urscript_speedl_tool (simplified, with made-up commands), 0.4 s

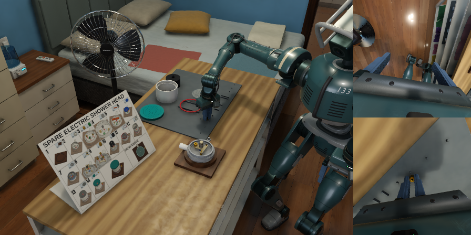R 145 976 1262, -1 100 1, -84 0 -55, 13. L 490 765 639, 0 100 0, -76 0 65, 110. Base. Camera 1802, 0 61 79, 100 0 0

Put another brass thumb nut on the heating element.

right: speedl(in_tool([0.042, 0.041, -0.078, 0.01, 0.01, -0.40]), a=5)
right: rq_move(234)
left: speedl(in_tool([0.000, 0.000, 0.000, 0.00, 0.00, 0.00]), a=5)
left: rq_move(0)
set_base([0.000, 0.000, 0.000])
